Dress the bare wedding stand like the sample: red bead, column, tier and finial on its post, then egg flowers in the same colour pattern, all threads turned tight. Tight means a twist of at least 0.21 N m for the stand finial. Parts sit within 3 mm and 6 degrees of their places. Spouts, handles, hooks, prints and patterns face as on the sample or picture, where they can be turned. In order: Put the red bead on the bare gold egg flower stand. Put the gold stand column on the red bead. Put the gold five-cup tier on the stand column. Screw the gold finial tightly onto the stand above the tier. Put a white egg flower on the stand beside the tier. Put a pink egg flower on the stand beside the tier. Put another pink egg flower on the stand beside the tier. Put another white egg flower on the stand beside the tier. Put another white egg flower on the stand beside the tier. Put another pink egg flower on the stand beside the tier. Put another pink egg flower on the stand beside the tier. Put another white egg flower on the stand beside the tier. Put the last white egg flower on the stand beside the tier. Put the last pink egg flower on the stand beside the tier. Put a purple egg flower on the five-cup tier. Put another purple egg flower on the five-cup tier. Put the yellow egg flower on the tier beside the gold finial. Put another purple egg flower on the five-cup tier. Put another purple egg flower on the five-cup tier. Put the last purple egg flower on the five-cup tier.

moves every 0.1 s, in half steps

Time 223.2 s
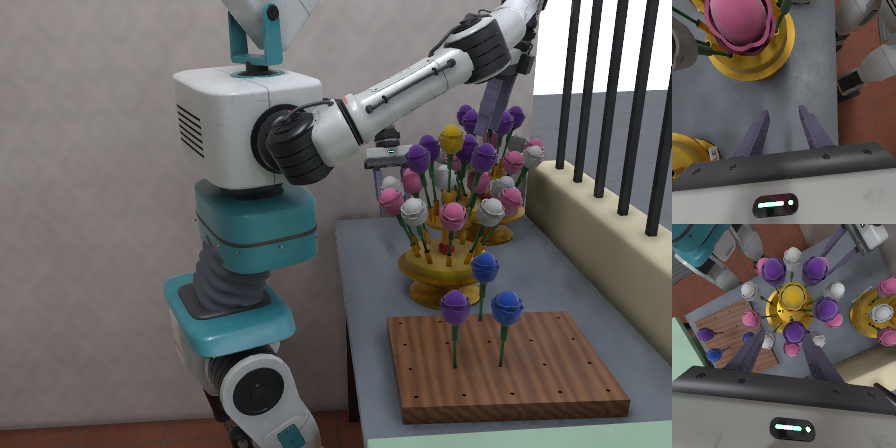C521 R575576565478597508553505585069e555527495 L535644628508591459402500481054e455581666

R469546413499506498500e506506383
R470550415499506498500e498512391
R468550416500506500500e492520396
R468550416500506500500
R468550416499506498500
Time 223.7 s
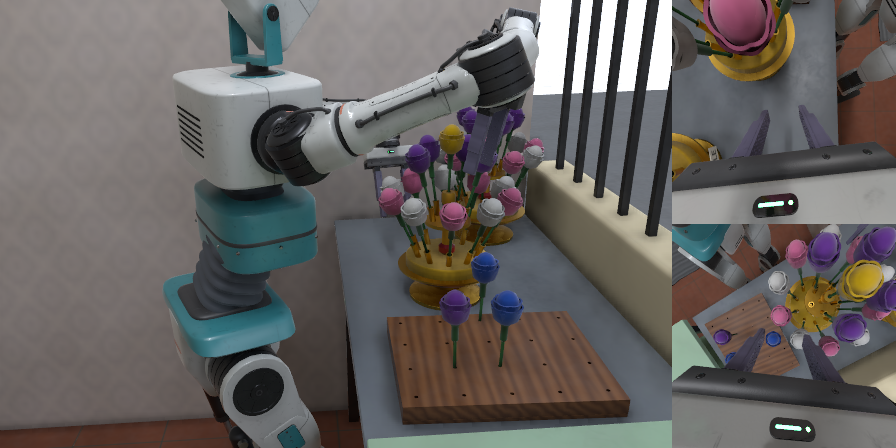C521 R566590542481598510558503581069e554532465 L535644627508591459402500481054e455581666

R470550415499504498500
R470550415499504498500
R470550415499506498500
R468550416498506501500
R469550418498504501500
